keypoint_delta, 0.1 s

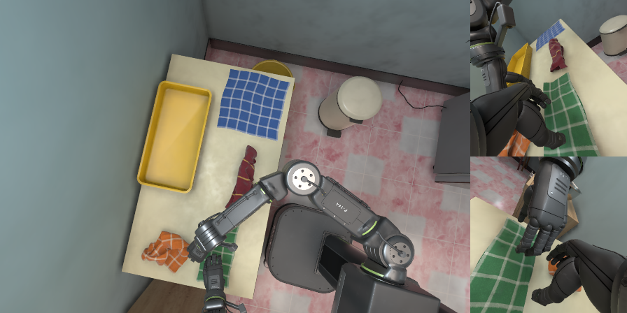R -106 917 -239, 4 100 5, -55 6 -83, 56, tips 12 5 104, 17 74 105, 3 74 105, -10 74 102, -23 76 91. L -55 917 -312, 1 100 -6, 15 -6 -99, 56, tips 13 -5 104, 18 -74 106, 4 -74 105, -11 -74 102, -23 -76 91. Base. Camera 995, 0 100 8, 100 0 0

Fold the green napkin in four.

R505507488484502503506497481t500500500i500500500m500500500r500500500l500500500 L518506507483505509512498511t500500500i500500500m500500500r500500500l500500500 B500500500
